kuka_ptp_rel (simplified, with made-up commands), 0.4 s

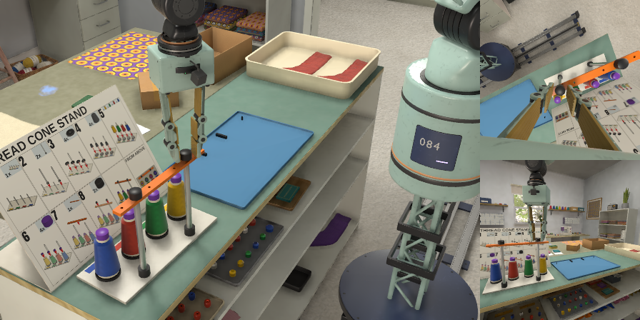R joints 33 41 96 0 43 91, 707 -448 260, 0 0 -100, 83 -56 0, 37. Torso joints 277. Base. Camera 1592 202 931, -73 -42 -54, -50 87 1

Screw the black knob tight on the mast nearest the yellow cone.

PTP_REL {A1 -0.04, A2 -0.10, A3 0.19, A4 -0.11, A5 -0.23, A6 -35.07}
